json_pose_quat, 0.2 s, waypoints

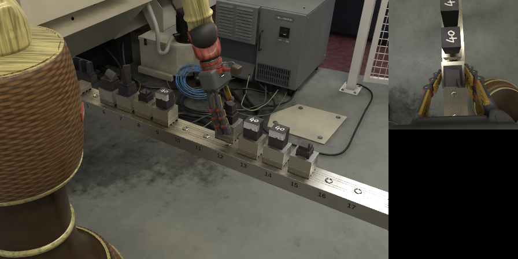R 612 87 677, 26 -24 -94, -67 -74 0, 55. Base. Camera 344 -998 1378, 13 83 -55, 99 -15 0
{"arm": {"position": [0.612, 0.087, 0.677], "rotation": [0.065, 0.918, -0.355, 0.166], "gripper": 0.055}, "base": [0.000, 0.000, 0.000]}

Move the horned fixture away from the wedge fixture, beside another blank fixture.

{"arm": {"position": [0.613, 0.087, 0.675], "rotation": [0.064, 0.918, -0.354, 0.168], "gripper": 0.044}}
